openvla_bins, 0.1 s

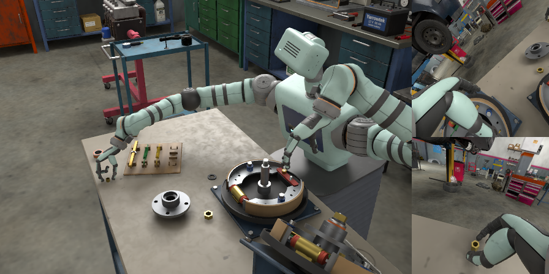R -351 147 1341, 14 99 -1, -98 14 -17, 14, tips 13 21 104, 13 58 105, 6 37 62. L 230 47 910, 3 86 51, 84 -30 45, 81, tips 13 10 103, 18 -89 104, 3 -90 105. Base. Camera 814, -3 -86 -51

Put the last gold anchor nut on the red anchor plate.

128 128 128 128 128 128 43 128 129 128 128 127 128 128 128 128 128 128 128 128 128 128 255 128 128 128 128 128 128 128 128 128 128 128 128
